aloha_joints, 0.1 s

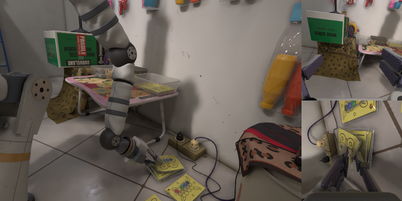R joints 81 29 20 69 10 72 109, 242 -485 60, 43 -63 -65, -36 54 -76, 15. L joints 133 102 41 94 31 -61 37, 410 413 439, 78 -62 -7, -61 -78 11, 120. Torso joints 71. Camera -281 -478 495, 94 5 -33, 7 -100 6
[2.321, 1.787, 0.714, 1.636, 0.548, -1.066, 0.643, 1.00, 1.418, 0.509, 0.351, 1.209, 0.180, 1.248, 1.905, 0.12, 0.071]

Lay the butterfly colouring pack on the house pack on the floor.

[2.321, 1.787, 0.714, 1.636, 0.548, -1.066, 0.643, 1.00, 1.414, 0.505, 0.353, 1.215, 0.181, 1.260, 1.907, 0.12, 0.071]
